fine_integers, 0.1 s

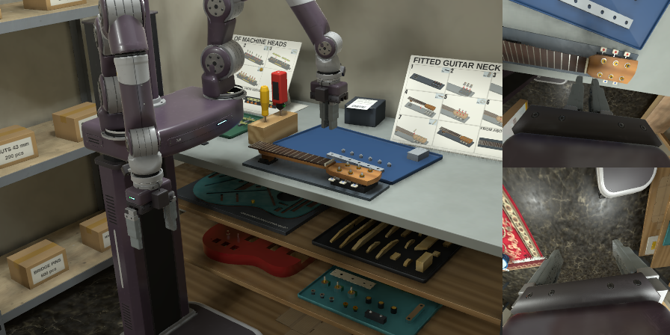R 301 -338 86, 0 0 -100, 0 100 0, 94. L 367 284 177, 0 1 -100, 100 -1 0, 16. Base. Camera 1300 -1155 767, -60 70 -39, 77 63 -5
30068,-33787,8632,1,-31395,-19,9400,36677,28377,17747,-22289,-22022,-161,1558,0,0,0

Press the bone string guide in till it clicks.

done
